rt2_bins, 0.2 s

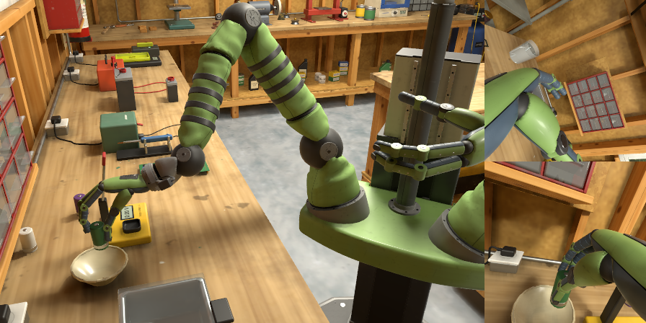R 595 -553 118, 49 -23 -84, 39 -81 45, 32, tips 15 20 147, 23 67 144, 6 67 144. L 509 15 451, 2 -100 6, -96 -1 27, 118, tips 15 27 141, 23 -110 144, 6 -110 144. Camera 1118 104 680, -78 -44 -45, -49 87 -1

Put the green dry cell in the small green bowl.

0 135 129 120 129 128 133 217 128 128 128 128 128 128 128 128 128 128 128 128 128 128 128 0 128 128 128 128 128 128 128 128 128
